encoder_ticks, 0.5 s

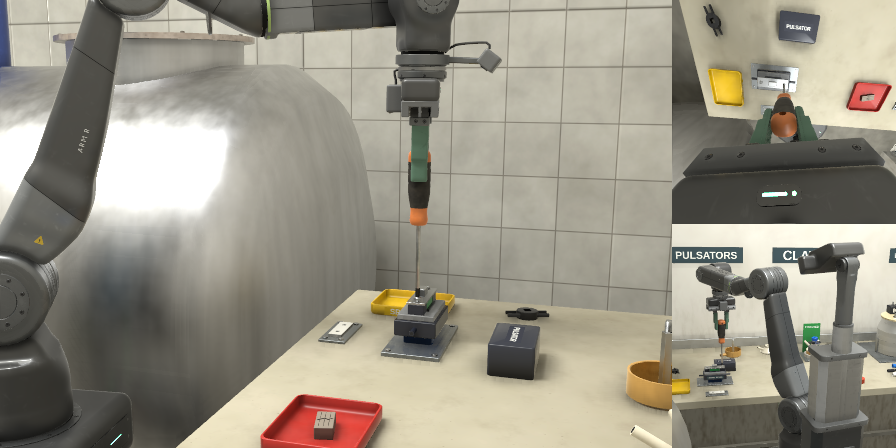R joints -23 31 55 0 95 -160, 581 149 247, -1 0 -100, 5 -100 0, 31. Torso joints 318. Camera 661 -903 367, -18 97 -18, 98 18 0
1788,2396,2675,2048,3126,229,31,318

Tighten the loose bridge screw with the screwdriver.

1792,2395,2679,2053,3117,942,16,318
